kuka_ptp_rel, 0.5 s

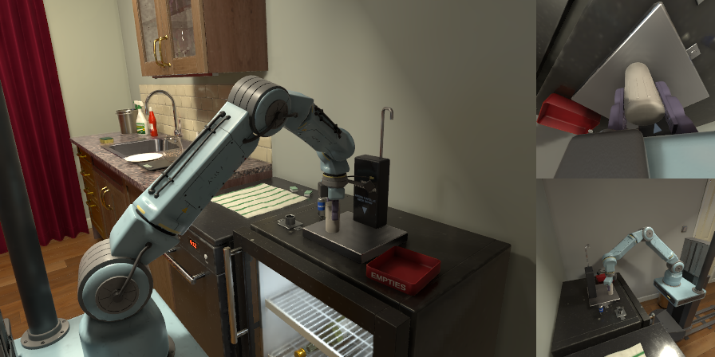R joints 11 43 24 82 -38 70 -151, 645 34 86, -1 0 -100, 52 86 0, 38. Torso joints 504. Base. Camera -49 -628 474, 56 78 -28, 80 -59 -4

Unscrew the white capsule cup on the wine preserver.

PTP_REL {A1 -0.03, A2 -0.02, A3 -0.10, A4 0.05, A5 0.15, A6 0.10, A7 0.33}
GRIP(50.8)
